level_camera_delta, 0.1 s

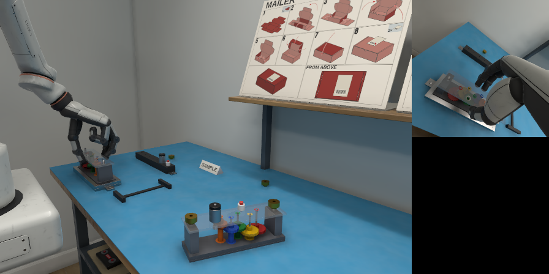R -372 281 951, 1 100 2, 80 -2 61, 54, tips 22 27 177, 34 102 178, 9 102 178, -14 61 79, -31 59 72. Base. Camera 361, 0 23 97, 100 1 0

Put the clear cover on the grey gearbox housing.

R500496501500500500502t500500500i500501500m500502500r500500500l501500500 B500500500
